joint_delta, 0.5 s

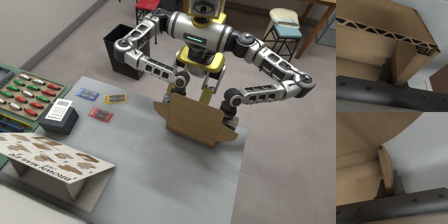R joints 92 8 -97 100 -113 84 -86, 442 42 822, 40 0 -92, 1 -100 1, 9. L joints 83 69 -88 125 -116 75 -118, 438 267 823, 42 1 -91, -4 100 0, 10. Torso joints 287. Base. Camera 914 233 1630, -51 -23 -83, -44 90 2

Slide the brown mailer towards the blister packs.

R498500494507484493507491 L497497497499491499505499 B516500500
